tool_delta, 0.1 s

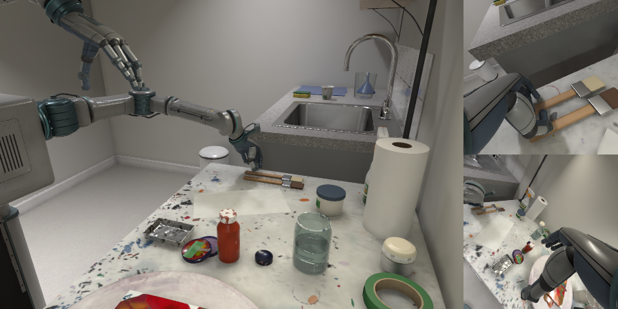R -241 88 622, 0 100 0, 100 0 -9, 93, tips 15 -10 122, 21 103 119, 4 105 123, -13 105 119, -28 101 98. L 91 453 991, 29 91 -29, -36 -17 -92, 11, tips 18 -27 104, 17 -69 106, 6 -37 86, -9 -32 78, -19 -33 70. Camera 476, -1 37 93, 100 2 0

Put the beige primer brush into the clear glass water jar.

R500500500 L502498502500500500501t500500500i500500500m500500500r500501499l500500500
